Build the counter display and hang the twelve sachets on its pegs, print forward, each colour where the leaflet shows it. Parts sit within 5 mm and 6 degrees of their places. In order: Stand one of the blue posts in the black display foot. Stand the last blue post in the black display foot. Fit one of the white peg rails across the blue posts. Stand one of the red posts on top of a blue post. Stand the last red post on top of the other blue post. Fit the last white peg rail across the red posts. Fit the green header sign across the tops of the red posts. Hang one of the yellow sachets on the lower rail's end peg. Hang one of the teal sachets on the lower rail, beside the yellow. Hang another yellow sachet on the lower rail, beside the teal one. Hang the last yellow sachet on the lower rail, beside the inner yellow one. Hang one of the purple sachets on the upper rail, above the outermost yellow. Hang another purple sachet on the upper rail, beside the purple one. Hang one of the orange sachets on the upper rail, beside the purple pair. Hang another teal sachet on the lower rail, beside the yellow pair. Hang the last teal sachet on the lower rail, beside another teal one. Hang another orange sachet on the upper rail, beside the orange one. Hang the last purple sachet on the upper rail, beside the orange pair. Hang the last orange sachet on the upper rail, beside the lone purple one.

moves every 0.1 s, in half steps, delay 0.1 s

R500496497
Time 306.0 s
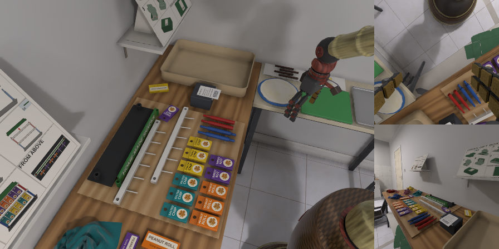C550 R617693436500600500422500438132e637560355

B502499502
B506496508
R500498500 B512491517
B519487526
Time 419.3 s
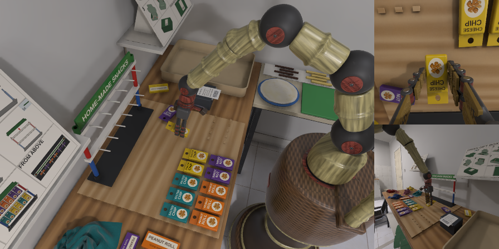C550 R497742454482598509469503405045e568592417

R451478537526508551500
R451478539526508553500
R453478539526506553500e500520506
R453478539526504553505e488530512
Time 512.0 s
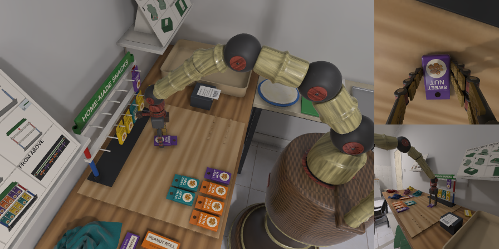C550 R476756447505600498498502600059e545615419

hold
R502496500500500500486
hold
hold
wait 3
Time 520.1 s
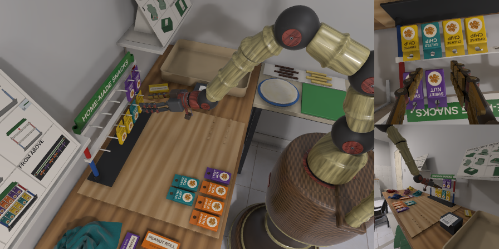C550 R468710455416545532462495408059e575589409

R585564409479506457500
R589566405477502459500
R591562405477498459500
R593558403477496457500
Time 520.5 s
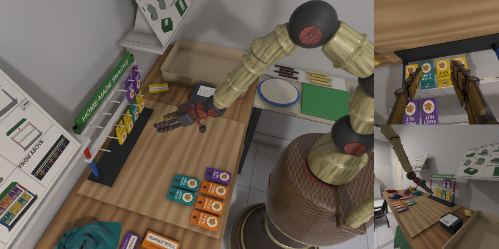C550 R485723436434571525458493409059e580582401

R593552403479496457500
R595550401479496457500
R595544399481494457500
R595536397483492454500
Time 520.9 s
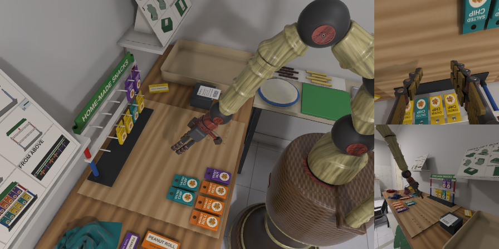C550 R504733417457589512459493409059e582579396

R599534395485492454500
R597528395487490454500
R593524399489490456500
R585520407491488458500
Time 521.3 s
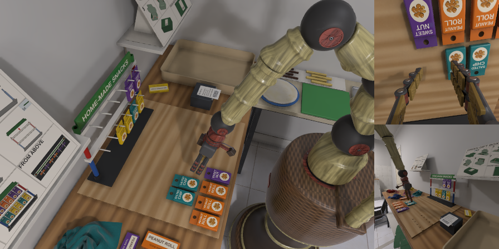C550 R521739399482598504462496408059e581577391

R572516424493488464500
R558512440491490472500
R543506457491492480500
R529504471494496486500
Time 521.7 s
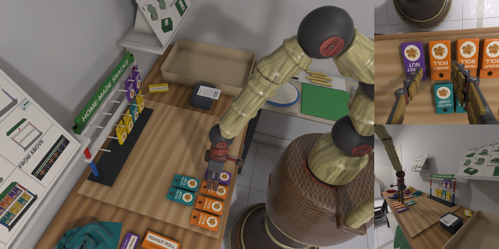C550 R535742384505600498469500405059e577578384

R516502484498498492500
hold
hold
hold
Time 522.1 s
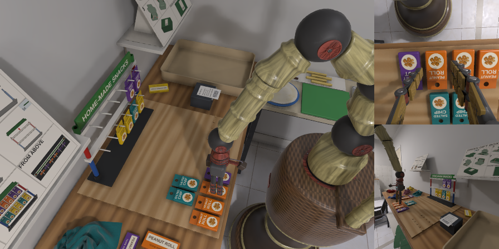C550 R537743382509600498470501405059e576579383

hold
hold
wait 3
R502506502
R504516502e476512503
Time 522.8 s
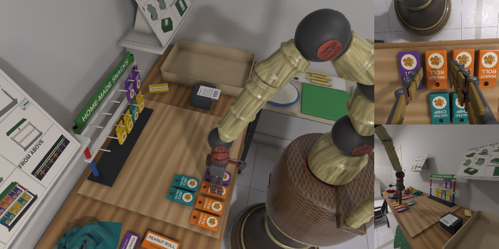C550 R537743382509600498470500405059e575579383

R506532502
R506542502
R508546500
R506538500
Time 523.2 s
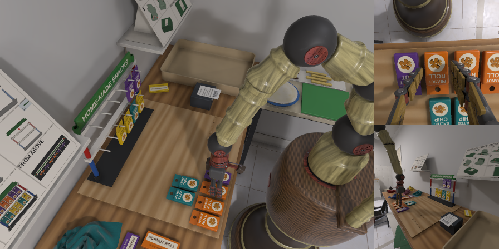C550 R537750382509600498470501405059e570583383

R504526500
R506516500
R504506502
hold
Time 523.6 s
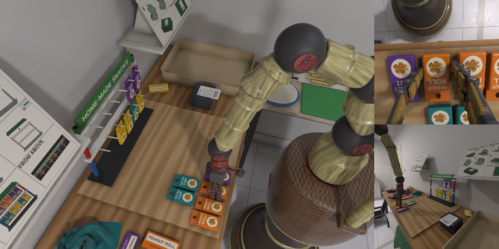C550 R538756382509600498470500405059e566587383

hold
hold
R502496500500500500486
hold
hold
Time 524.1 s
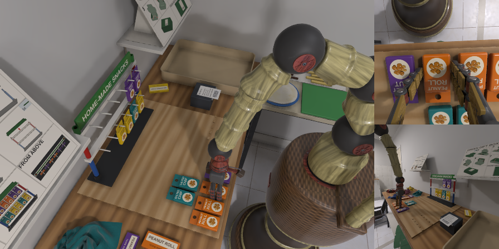C550 R538756382509600498470500405059e566587383

hold
hold
hold
hold
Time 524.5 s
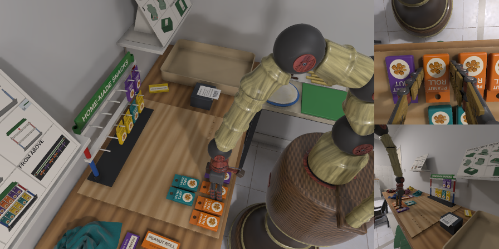C550 R538756382509600498470501405050e566587383

hold
hold
R502488502
R502474502498500502500
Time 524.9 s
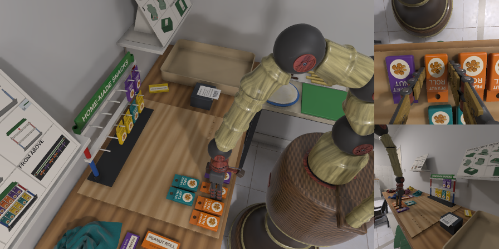C550 R538755382509600498470501405046e566587383

R492452508500500506500
R481438519500502512500
R453440537505506522500
R430454556507510532500
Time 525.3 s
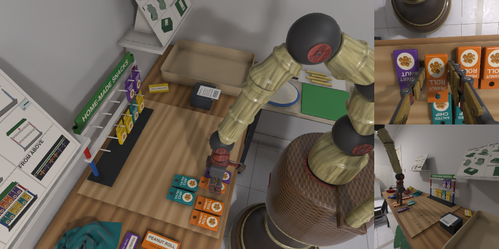C550 R533745385500600498468499405046e575579385

R408464573509510542500
R394466581509510550500
R390462583510508554500
R390456585512508554500
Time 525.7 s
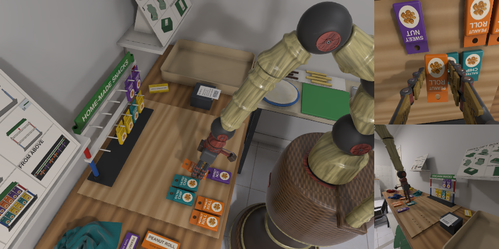C550 R516740398474596504463494407046e578578389

R395450589516506554500
R397440593518506556500
R403434589520504553500
R402428585520504553500
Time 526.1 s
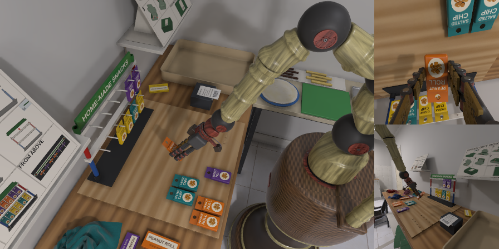C550 R492728417439577515463489408046e581581395

R406422583522504553500
R410418579524502551500
R414414577524500551500
R414412575522500551500
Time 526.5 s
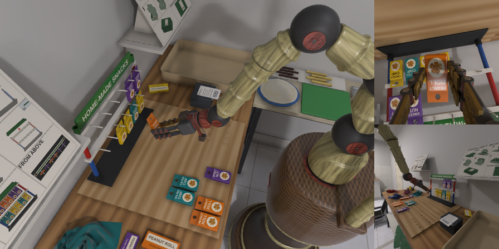C550 R473712433417549525466490407046e578586400

R422422568519498547500
R428432560519498541500
R439454544519500533500
R449470532515500528500
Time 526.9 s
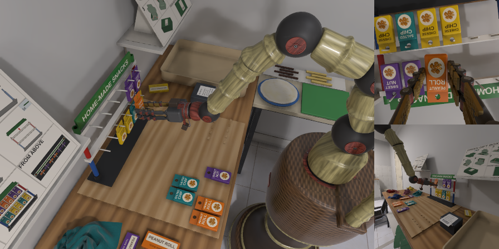C550 R458699445406520529469493405046e572594406

R464486517511500520500
R476490511506500514500
hold
R498498500
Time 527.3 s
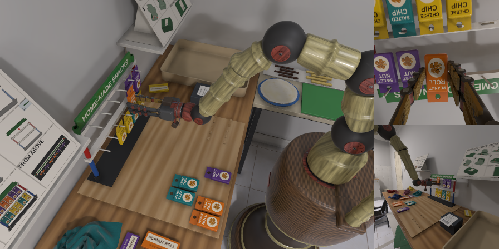C550 R452698447405510530470495405046e568599408

R502496500
hold
hold
R494498502
R486500506502500502500
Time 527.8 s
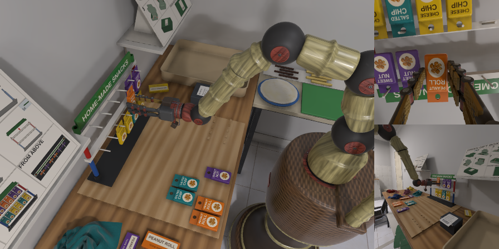C550 R452698447405510530470495405046e567600408

R474504509
R466506511
R466504511
R474504511
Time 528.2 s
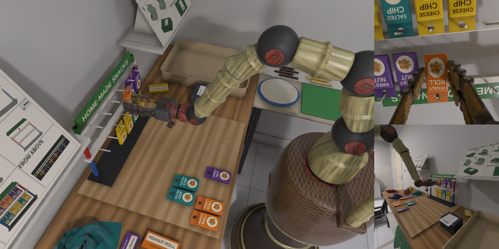C550 R447699449405508530470495405046e564603409

R484504506
R490500504
hold
hold
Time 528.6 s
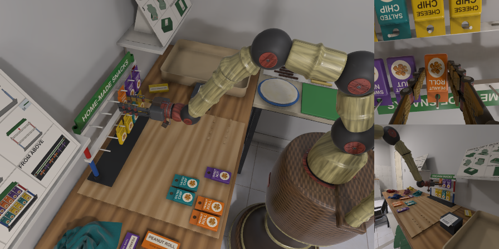C550 R442701450405509530470495405046e562606409

R502496502
hold
hold
R502496500500500500512
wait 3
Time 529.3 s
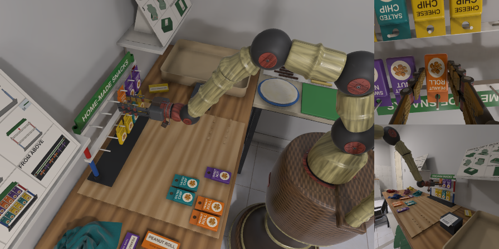C550 R442701450405509530470495405046e561606410

hold
hold
hold
hold
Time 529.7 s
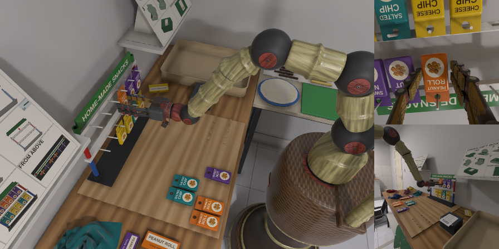C550 R442701450405509530470495405058e561606410

R504500500498500498500
R506506500498500494500
R508514500496500486500
R512526498493500478500
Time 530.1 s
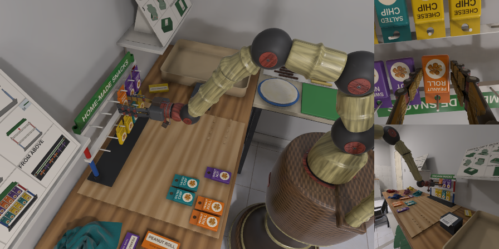C550 R442703450405513530470495405058e562605409

R520528495491500474500
R534524491491500470500
R548506487489500468500
R557488480489502466500
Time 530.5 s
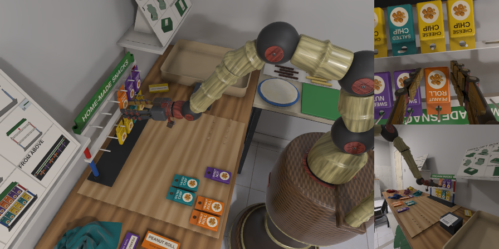C550 R448708449410533528469495405058e566597408

R563490470489504464500
R565512456487504460500
R568546440483502456500
R572572428481500451500
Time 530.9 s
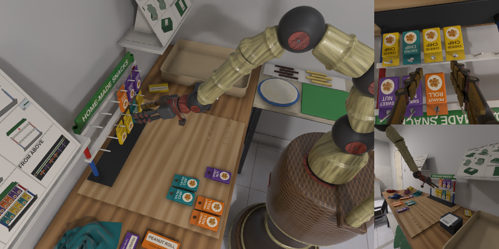C550 R461710441422558526466496406058e574586402

R578582420478498449500
R580580414478496447500
R578570418479496451500
R568554426483496456500
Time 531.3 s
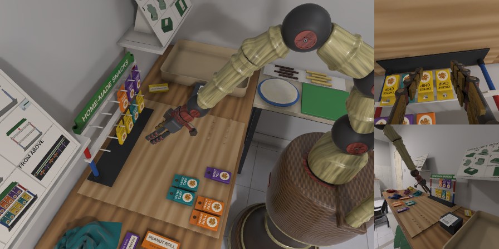C550 R476726425447583515466495406058e573584398

R560542434487496462500
R562538432489496462500
R574542420489494456500
R583542412487494450500
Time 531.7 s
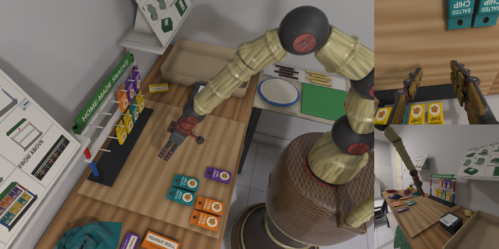C550 R489735411471595507467497406058e570584394

R583536412489492450500
R572528424491492458500
R560520438491492466500
R547514453491494474500
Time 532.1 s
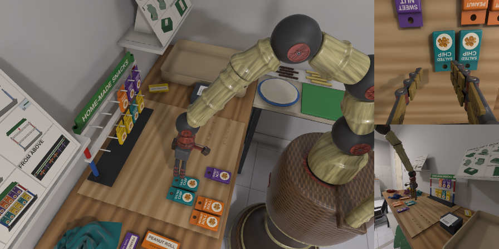C550 R503742395500600500471500404058e565586389

R531506469493496482500
R518502483498498490500
R508500494
hold
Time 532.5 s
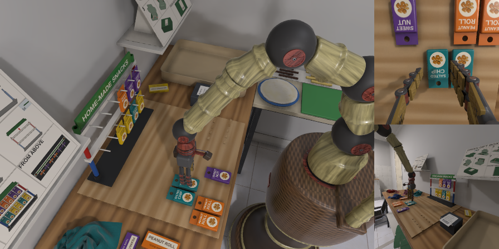C550 R508743391508600498473501404058e563588387

R502498500
hold
Re476498505
R504506506
R508518512
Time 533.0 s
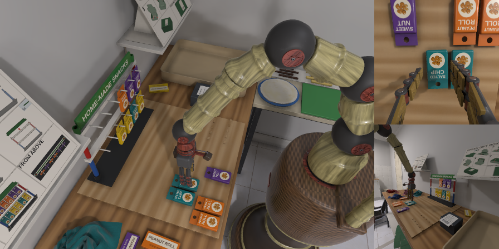C550 R507743391508600498473501404058e561587388

R512530516
R513532520
R513532518
R510528514500500500500
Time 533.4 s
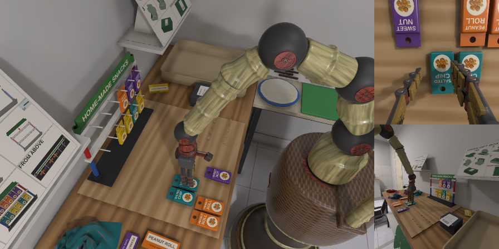C550 R510750394509600498473500404058e559591390

R506516508
R504506506
R504504508
R506502512
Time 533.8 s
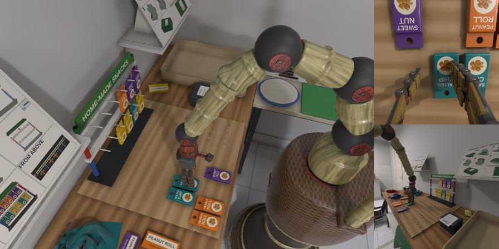C550 R510753396508600498473500404058e558593391

R506500516
R506498516
R506496512
R504492506
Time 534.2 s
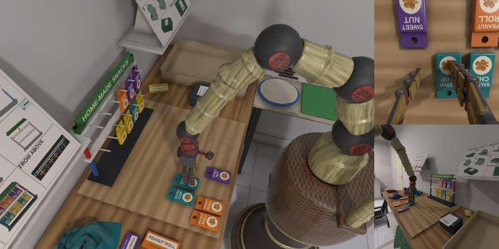C550 R511753398508600498473500404058e558593393

R500482492
R493472480
R489468472
R489472474
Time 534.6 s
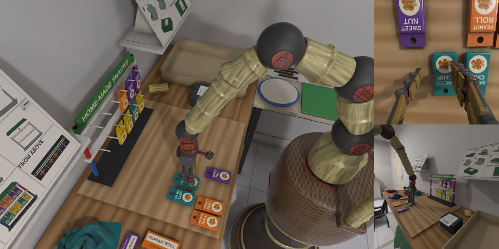C550 R510749395508600498473501404058e559590390

R494482484
hold
hold
hold
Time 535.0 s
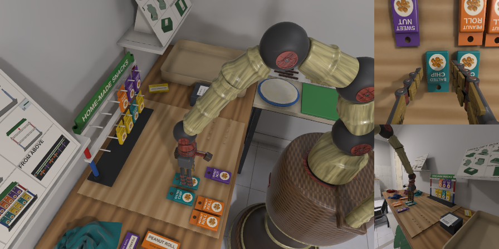C550 R508747393509600498473501404058e560589389

hold
R504508498
R504518498498502500500
R506532498
